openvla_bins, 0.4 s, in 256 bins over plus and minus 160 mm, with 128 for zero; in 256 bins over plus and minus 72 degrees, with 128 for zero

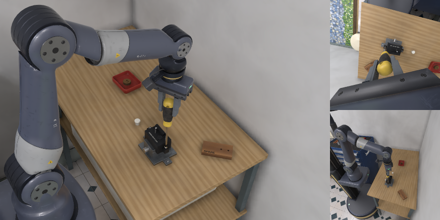R 10 -3 1095, -6 73 68, -88 -36 31, 33. Base. Camera 997, 4 -71 -70

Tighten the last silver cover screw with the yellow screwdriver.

129 129 128 124 191 191 54 128 128 128
